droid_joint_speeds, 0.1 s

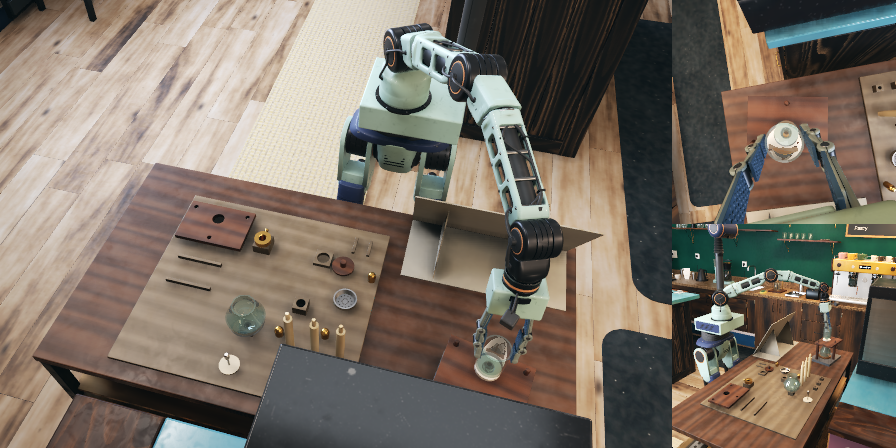R joints -31 60 -11 46 6 63 19, 693 307 1038, 21 2 -98, 9 -100 0, 56. Torso joints 445. Base. Camera 1271 115 2060, -61 -14 -78, -25 97 1

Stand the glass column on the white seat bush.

[0.00, 0.02, 0.00, 0.01, 0.00, -0.03, 0.00, 0.66, 0.000, 0.000, 0.000, 0.00]
